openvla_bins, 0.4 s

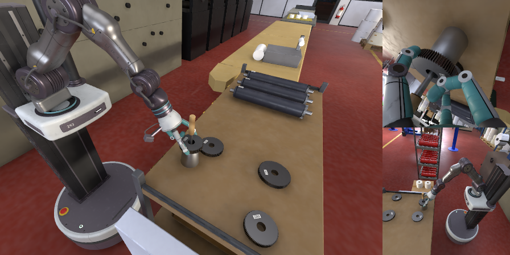R -26 52 590, 44 76 47, -19 -44 88, 64, tips 0 -48 127, -15 -9 80, -44 26 127. Camera 508, 5 -76 -65

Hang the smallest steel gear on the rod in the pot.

128 129 129 128 128 128 167 128 115 128 128 128 128 113 137 127
